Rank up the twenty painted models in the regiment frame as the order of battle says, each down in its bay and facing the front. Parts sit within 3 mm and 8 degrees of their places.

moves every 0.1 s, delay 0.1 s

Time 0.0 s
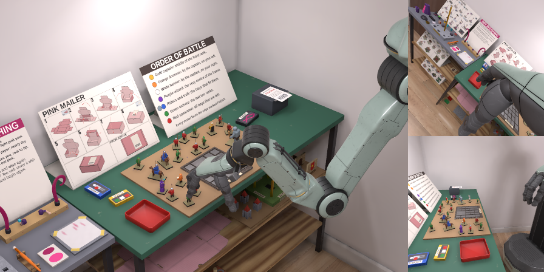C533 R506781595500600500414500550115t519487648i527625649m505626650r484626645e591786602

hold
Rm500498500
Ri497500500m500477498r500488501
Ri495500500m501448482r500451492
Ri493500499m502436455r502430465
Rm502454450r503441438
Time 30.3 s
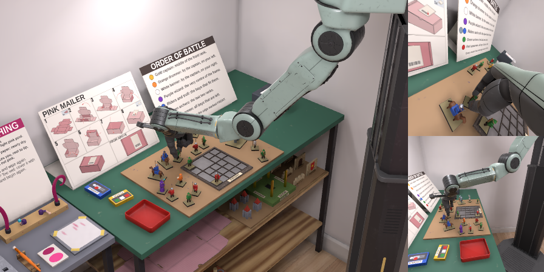C533 R476828724502600505544494590003t519541649i521572651m508553590r487549580e538751652

Rt501503499i501497499
Rt501506498i501493498m500500498r500500499
Rt501510496i501490496m500499496r500500496
Rt501511496i502489496
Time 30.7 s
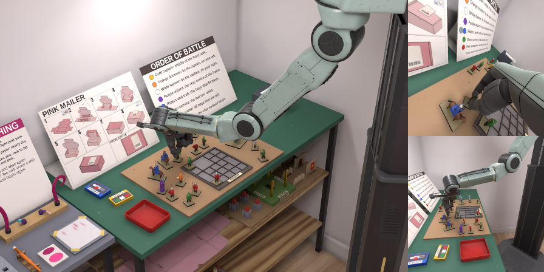C533 R476828724502600505544494590000t519542649i521570651m508553589r487549579e538751652

R500496500t501511496i502488496m500500496r500500496
R501488500i502489497m500500496r500500497
R506476501500502500500t501511497m500500496r500500497
R514463502500506500500m500500496r500500497
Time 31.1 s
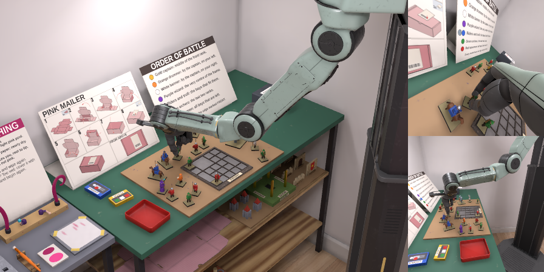C533 R476825724502600505544494590000t519542648i522570650m508552583r487549574e539751651

R521459503500509500500m500500496r500501497
R526464504500511499500
R529477505500512499500m500500497r500501497
R529492506500512499500
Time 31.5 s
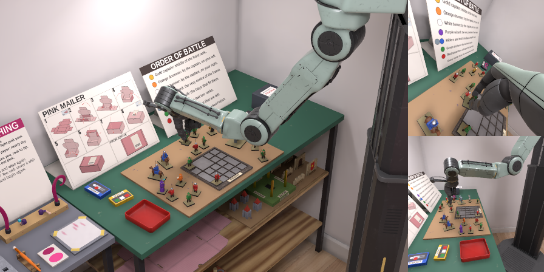C533 R486808726503600505556494583000t519542649i522570651m508552579r487550571e544754650

R530507506500512499500m500501498r500501498
R530519506500512499500
R528527505500512499500t502511497m500501498r500502499
R524532504500510499500
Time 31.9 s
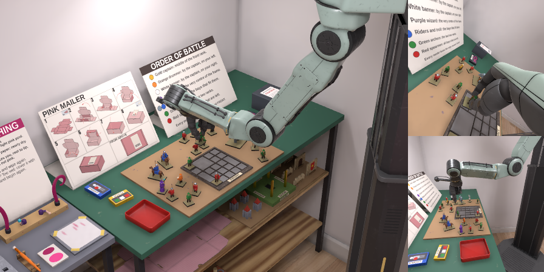C533 R499813728504600504570494571000t519542649i522570651m508553577r487551568e549756651

R516529502500507500500
R508520501
R503510500500501500500
hold
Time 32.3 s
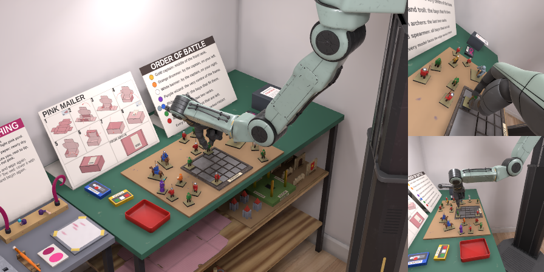C533 R505824729505600504576494565000t519542649i522570651m508554575r487552568e551757652

hold
hold
hold
R499503500
R499506500500501500500
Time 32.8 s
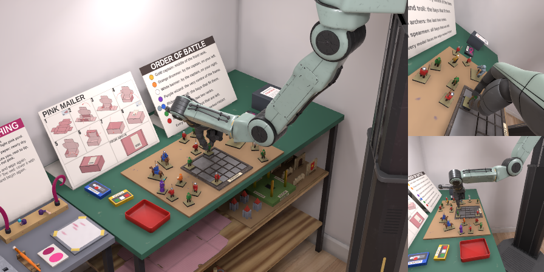C533 R506824729505600504576494564000t519542649i522570651m508554575r487552568e551757652

R499506500
R500506500
hold
R500501500
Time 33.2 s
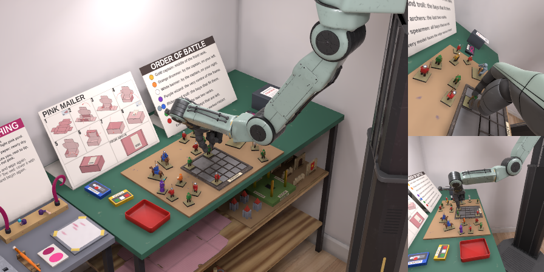C533 R505827729505600504577494564000t520542649i522570651m508554575r487552568e550756653

hold
hold
Rt501506498i501494498
R500500500500499500500t500499500i500499500
Ri500501500
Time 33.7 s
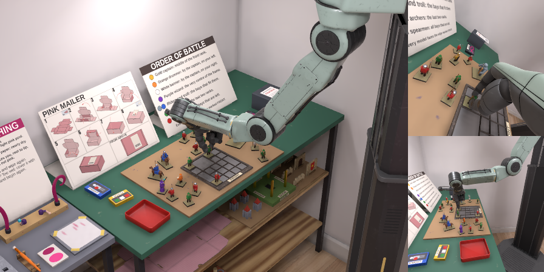C533 R505827729505600504577494564000t520542649i522570651m508554575r487552568e550756653

hold
Rt500499500i500501500
Ri500501500
Rt500496500i499504500
Rt500499500i499502500
R500494500t500498500i499503500m500500502r500499503
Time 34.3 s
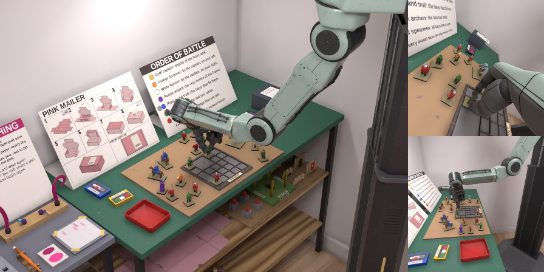C533 R505827729505600504576494564005t519539649i522573651m508554575r487552568e550756653

R499487500t500498500i499503500m500499508r500498506
R500483502500499500500i500502499m500499506r500499506
R502482505500498500500m500497506r500499506
R505487516501495501500m500500506r500499506
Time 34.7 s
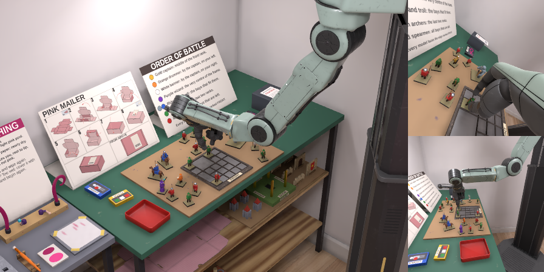C533 R505822729505600504576494565009t519537649i521577651m508553581r487550573e550757653

R508494530502492502500m500500506r500498505
R511499541503489504500m500502504
R512500547504487504500m500500503
R513500548504486504500m500500502
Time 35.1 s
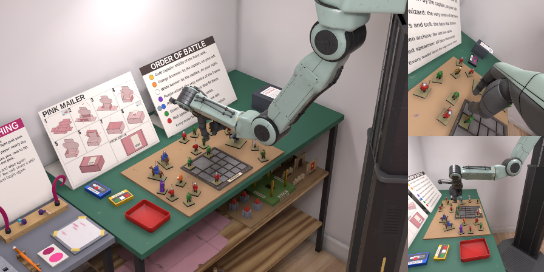C533 R508819741501600506568495573009t519536649i521576650m508552588r487549579e554757655

R513500548503486505500
R514500549503486506500
R514499550504486506500
R513499549503486505500
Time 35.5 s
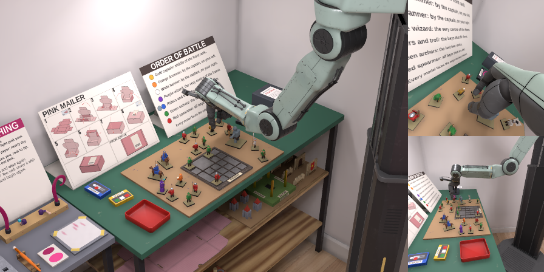C533 R514819762492599509551496586009t519536649i521576650m508552590r487548579e560757662

R512500546503486505500
R510499538503489505500
R508500526502493503500
R504499514501496502500
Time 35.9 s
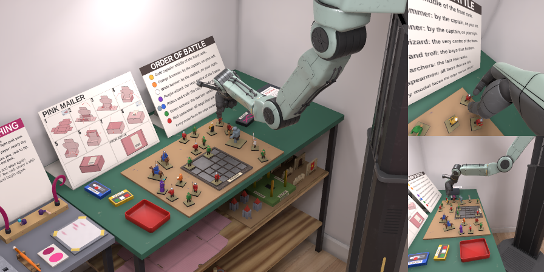C533 R519819782483598510534496594009t519536649i521576650m508552590r487548579e563753671

hold
hold
hold
R500501500
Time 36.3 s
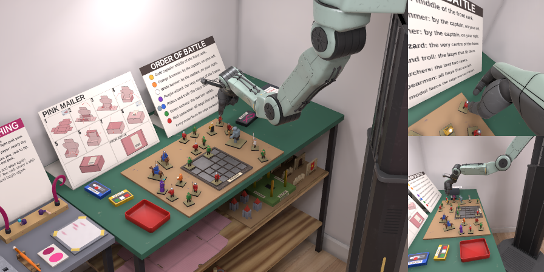C533 R520819786481598510530496595009t519536649i521576650m508552590r487548579e564752674

R498506500
R496512500500501500500
R496516500
R496517500
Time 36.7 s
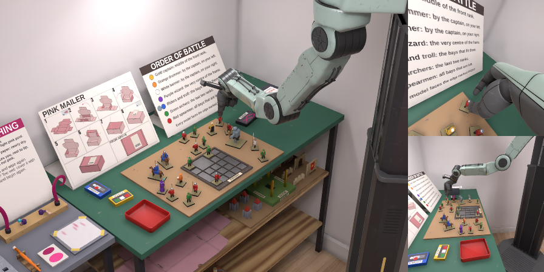C533 R519822786482598510531496595009t519536649i521576650m508552590r487548579e563751675

R497514501
R498509501
hold
R500501499
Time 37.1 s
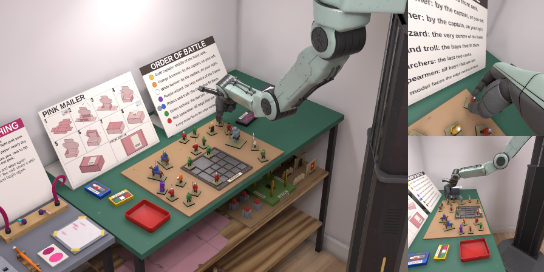C533 R518828786482598510531496595009t519536649i521576650m508552590r487548579e562749677

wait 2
Rt501502500i500499500
Rt500505500i500496500
Rt500505500
Rt500505500i500496500
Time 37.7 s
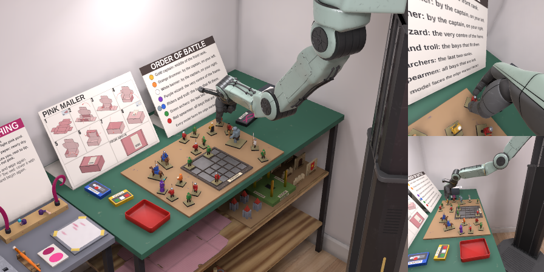C533 R518828786482598510531496595006t519538649i521575650m508552590r487548579e562749677

Rt500505500i500496500
Rt500505500i500496500
Rt500502499i500498499
Rt501506498i501494498m500500497r500500498
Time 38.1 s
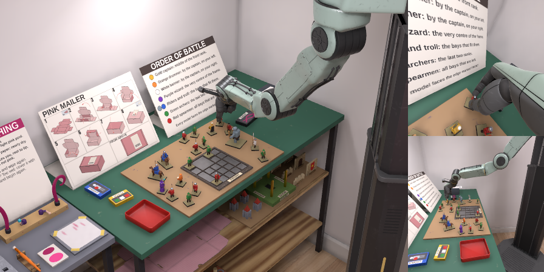C533 R518828786482598510531496595001t519542649i521572651m508552590r487548579e562749677

Rt501510496i502490496m500499496r500500496
hold
R500498500t501510497m500500496r500500496
R499491498m500500496r500500497
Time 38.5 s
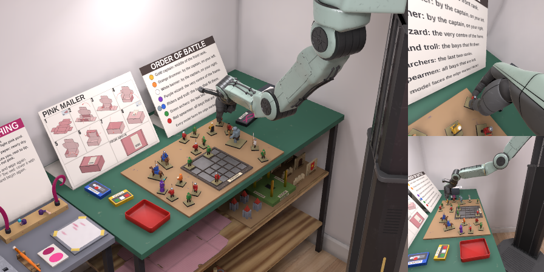C533 R518828786482598510531496595000t519543648i522571650m508551586r487548576e562749677

R499484494500501500500m500500496r500500497
R499478485500503500500i501491498m500500496r500501497
R498474478500504500500
R498473474500504500500m500500496r500501497
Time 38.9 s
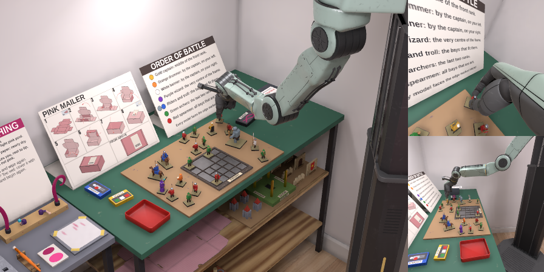C533 R518822783482598511533496594000t519543648i522571650m508552581r487549572e563753672

R498476463500506500500
R497482450499509500500m500501497r500501497
R497490442499511500500
R496497439500511499500
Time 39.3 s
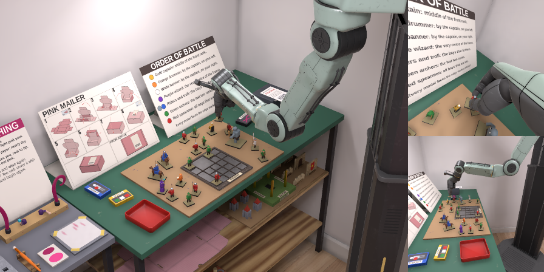C533 R516811767483598513542496591000t519543648i521571650m509552577r487550569e566760658

R496501438499511499500m500501499r500501499
R496501438499512500500
R497501439499512500500
R497502439499511499500
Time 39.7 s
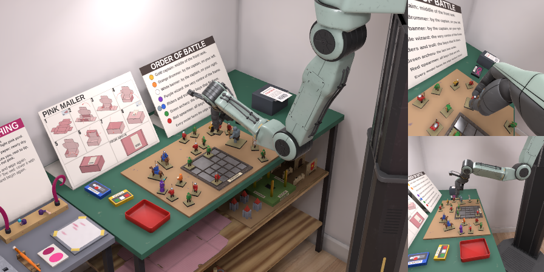C533 R515810740485598516557495582000t519543648i521571650m509554576r487551567e570765643

R496506439499511499500
R496513439499511500500
R497522445499510500500
R498529454498508500500
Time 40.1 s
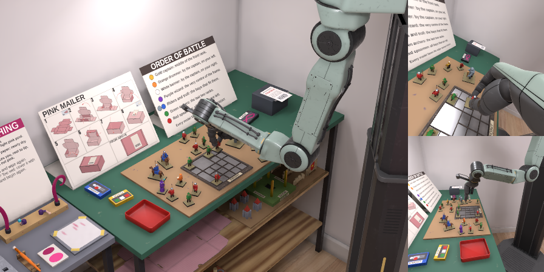C533 R513813713488597519570495571000t519543648i521571650m509554576r487551567e574768633

R498527469498506500500
R499519485
R499510495
hold
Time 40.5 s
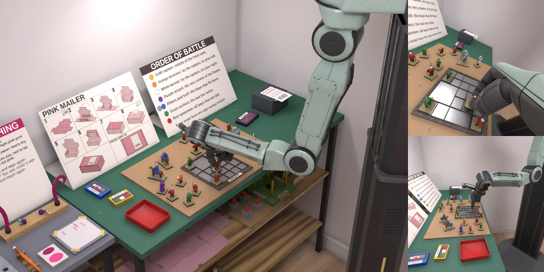C533 R512823699490598519577495564000t519543648i521571650m509554576r487551567e576768630

hold
R500503500
R499506500
R499507500
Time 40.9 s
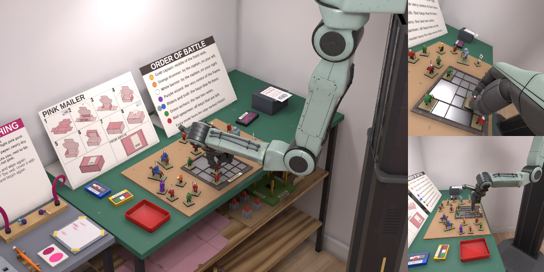C533 R512825699490598519577496564000t519543648i521571650m509554576r487551567e576768630

R500506500
R500504500
hold
hold
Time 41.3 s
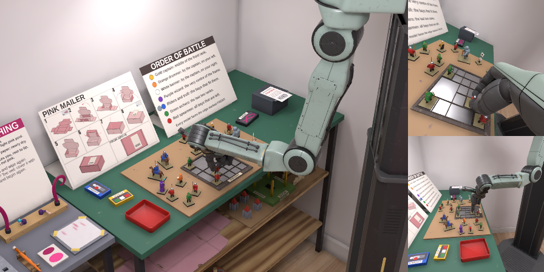C533 R512827699490598519577496564000t519543648i521571650m509554576r487551567e575768630

R500501500500499500500t501507498i501493498
Rt500502499i500498499
Rt500499500i500501500
hold
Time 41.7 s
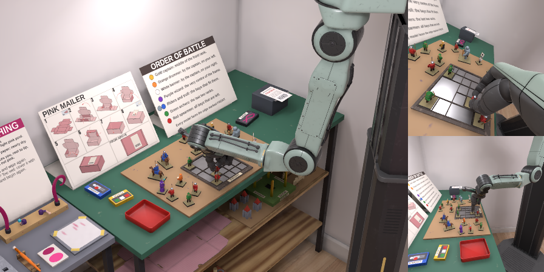C533 R512827699490598519576496565001t519542648i521571650m509554576r487551567e576768630

Rt500499500i500501500
Ri500501500
Rt500497500i499503500
R500498500t500499500i499502500
R500491500t500496500i499503500m500500502r500499502
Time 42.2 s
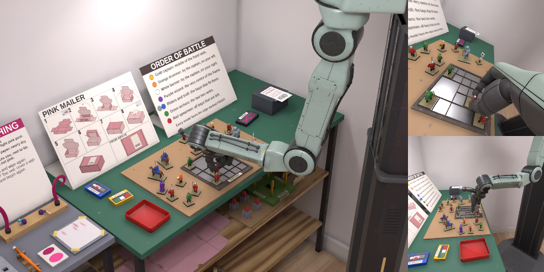C533 R512827699490598518576496565004t519541649i521574650m509554576r487551567e576768630

R499484499m500499506r500498506
R493479497498498498500i500501500m500499505
R484479495496495495500m499499508r500499507
R470487491493491492500m499500505r500499507
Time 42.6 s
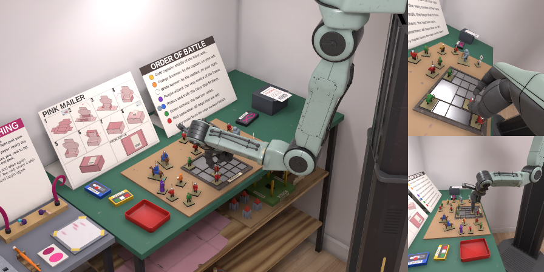C533 R511821698490598517575496566008t519537649i521577650m509553581r487549572e575768630

R458495488491488488500t500499500m500501505
R451499485490486486500m500500503r500500503
R451500484490486485500m500500503
R457503486492487487500m500500502r500500501
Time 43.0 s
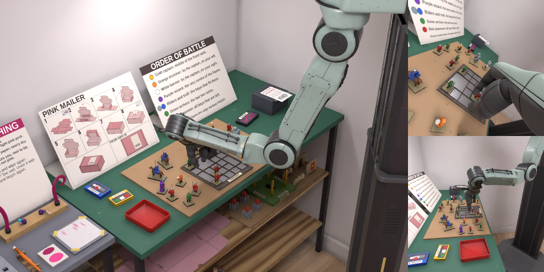C533 R495818692505600504562493578009t519536648i521577650m508553587r487549579e557763635

R466506488494490490500m500500502
R480509493496494494500
R491510497498497498500
R498507499
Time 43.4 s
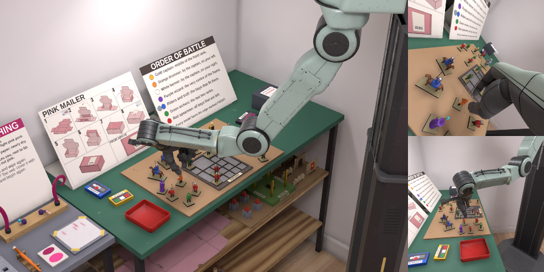C533 R480820687522598497548492587009t519536648i521576650m508552589r487549580e539754637

hold
hold
hold
R500504501
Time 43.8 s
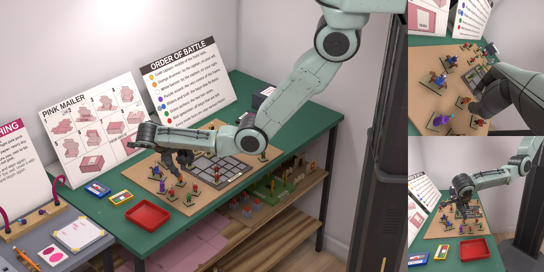C533 R480822687522598497547492588009t519536648i521576650m508552589r487549580e538754637

R499508501
R500510501
R500511500
R500509500
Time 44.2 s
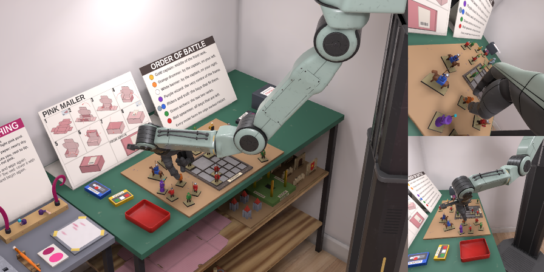C533 R479825687522598497547492588009t519536648i521576650m508552589r487549580e537754638

R500506500
hold
hold
hold
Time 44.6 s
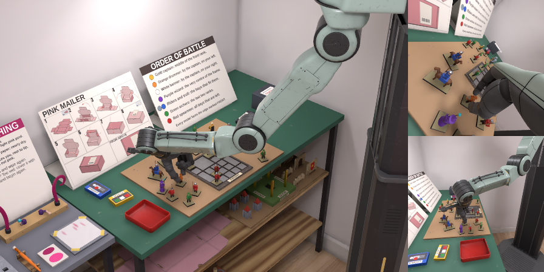C533 R479828687522598497547492588009t519536648i521576650m508552589r487549580e537753638

hold
Rt500503500i500496500
Rt501504500i501494500
Rt501504500
Rt500504500i500494500
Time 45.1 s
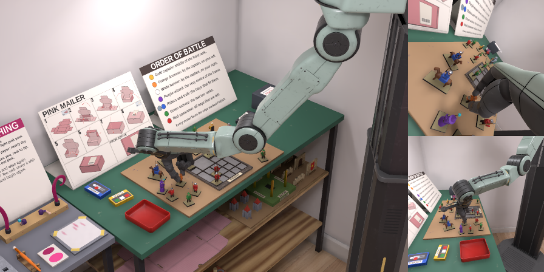C533 R479828687522598497547492588004t519539648i521572650m508552589r487549580e537753638

Rt500504500i500494500
Rt500499500i500498499
Rt501503499i501495498m500500499r500500499
Rt501508498i502492497m500500496r500500496
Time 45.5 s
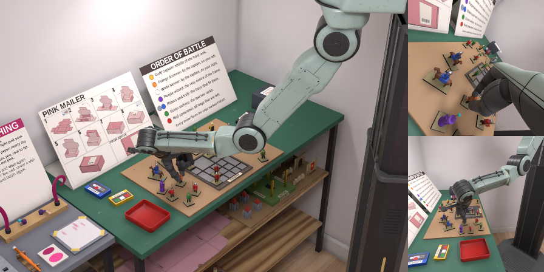C533 R479828687522598497547492588002t519540649i521570651m508552589r487549580e537753638

Rt501511497i502491497
Ri501491497m500500496r500500496
R500496500500499500500t501510497i501490497m500500496r500500497
R501488500500498500500m500500496r500500497
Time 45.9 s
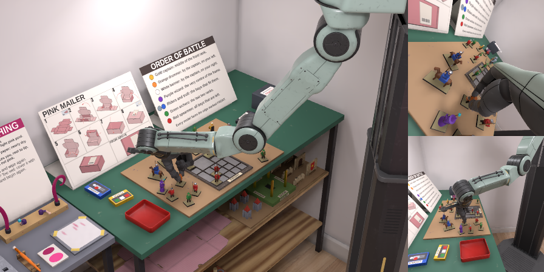C533 R479828687522598497547493588000t520541648i522569650m508552585r487549575e537753638

R502480500500494500500m500500496r500500497
R505474500500489500500m500500496r500501497
R507471500500486500500
R509473500500482500500m500500497r500501497
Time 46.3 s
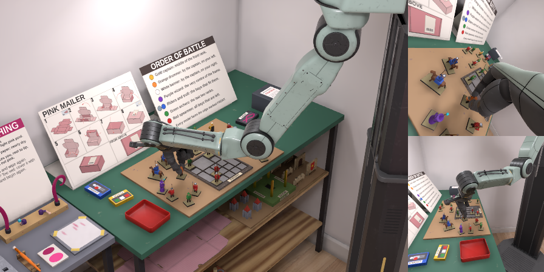C533 R481818688522598499536493593000t520541648i522569650m508553580r487549571e543757636

R512479501500476500500
R515485501500472499500m500501497r500501498
R516491501501468499500
R517497501501466500500r500502499
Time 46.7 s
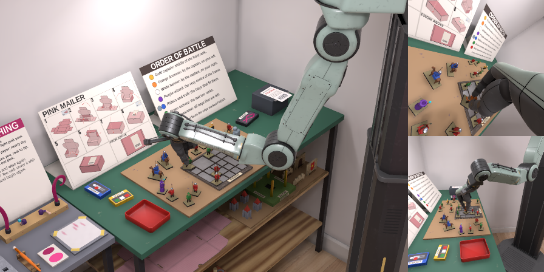C533 R486810688521598507499493600001t520541648i522569650m508553576r487550568e559764632

R519501502500465500500
R518501502500465500500
R517500502500467501500
R515500502500470501500
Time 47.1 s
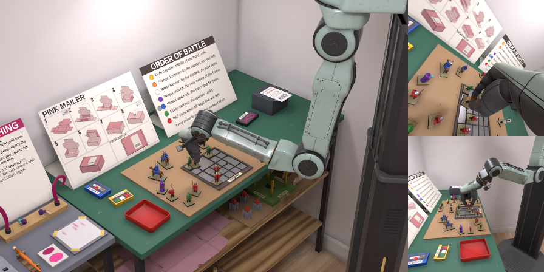C533 R494809689515597517449493586001t520541648i522569650m508554576r487552568e581769626

R514501501500473501500
R513501501500476501500
R512500502500477500500
R512500502500477500500
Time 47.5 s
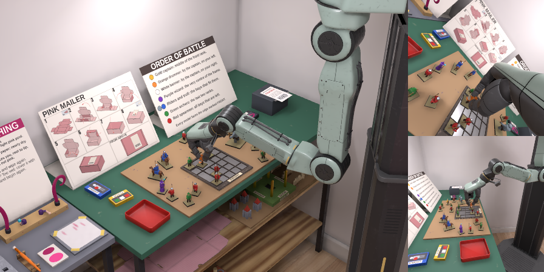C533 R499809690506598521419493558001t520541648i522569650m508554576r487552568e595769621

R512500502500478500500
R511500502500478500500
R511501502500478500500
R512501502500477500500
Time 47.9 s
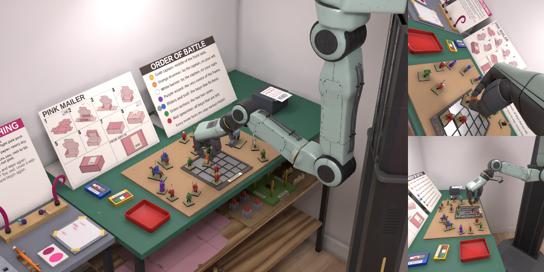C533 R504809691499597522404492528001t520541648i522569650m508554576r487552568e597769617

R513500502500476500500
R513500503499475500500
R514500503499472499500
R515500504500469499500
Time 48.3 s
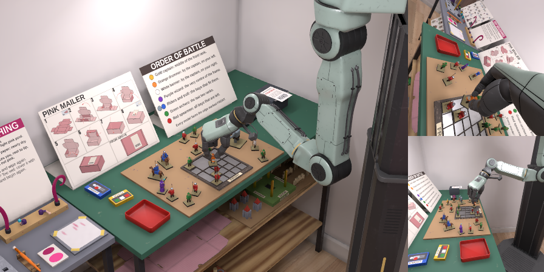C533 R509809691490597520401492491001t520541648i522569650m508554576r487552568e594769617

R516501504500467499500
R516503504499467499500
R513510503499473499500
R510518502499480499500
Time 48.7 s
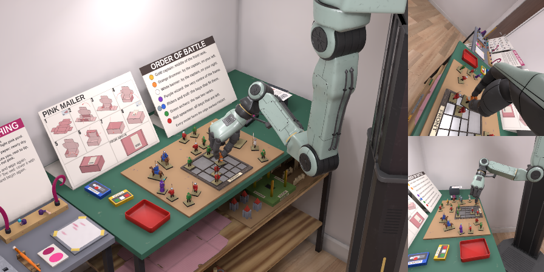C533 R516810693481597514417492446001t520541648i522569650m508554576r487552568e587769628

R505526501499489499500
R502529500500496499500
R501523500
R500515500
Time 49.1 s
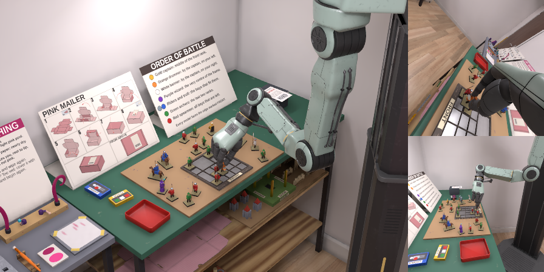C533 R518822693480597511425492434001t520541648i522569650m508554576r487552568e585769633

R500507500
hold
hold
R501502500
R501505500
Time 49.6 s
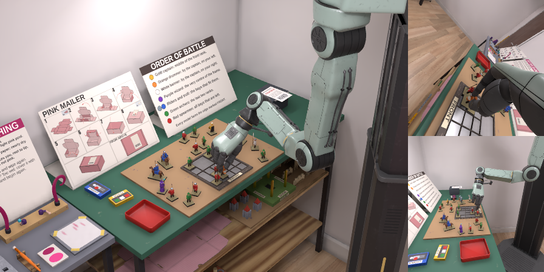C533 R518824693480597511425492434001t520541648i522569650m508554576r487552568e585769633

R501507500500499500500
R500506500
R500503500
hold
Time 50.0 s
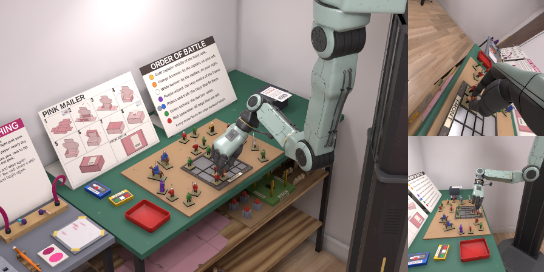C533 R518827693480597511426492433001t520542648i522569650m508554576r487552568e585769634

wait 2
Rt501505499i501494499
R500500500500499499500t500499500i500499500
Ri500501500
Rt500499500
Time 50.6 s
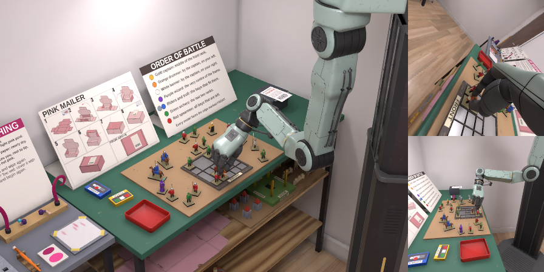C533 R518827693481598511426493433002t519541649i521570651m508554576r487552568e585769634

Ri500501500
Rt500499500
R500499500
R500492500t500496500i499504499
R499484499500501500500t500496500i499506499m500499506r500498505
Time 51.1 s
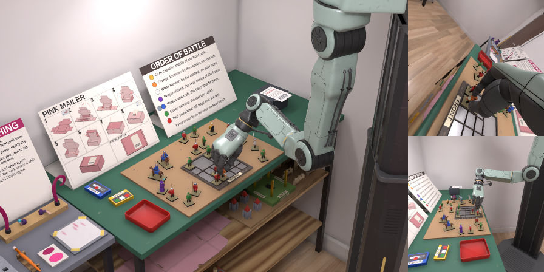C533 R518826693481598511426493433004t519539649i521571651m508554576r487552568e585769634

R495480496502506501500i499505499m500499505r500499506
R492480492503511503500t501499500i500502500m500499509r500499506
R488488487505517504500r500499506
R484496484507522505500m500501505r500498505
